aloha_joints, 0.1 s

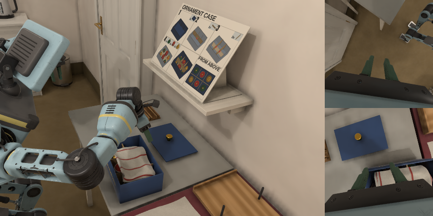R joints 139 47 -80 94 -98 94 -133, 628 -279 923, 37 -1 -93, -2 -100 1, 60. L joints 26 103 39 127 117 -99 -25, 374 371 928, 6 -5 -100, -94 -34 -4, 30. Torso joints 230. Base. Camera 251 -1065 1587, 42 74 -52, 89 -46 7
[0.454, 1.791, 0.688, 2.212, 2.034, -1.736, -0.435, 0.27, 2.417, 0.823, -1.388, 1.637, -1.703, 1.634, -2.328, 0.54, 0.230, 0.000, 0.000, 0.000]

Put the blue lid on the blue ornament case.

[0.455, 1.790, 0.689, 2.211, 2.036, -1.736, -0.436, 0.27, 2.393, 0.662, -1.422, 1.406, -1.751, 1.565, -2.413, 0.54, 0.229, 0.000, 0.000, 0.000]
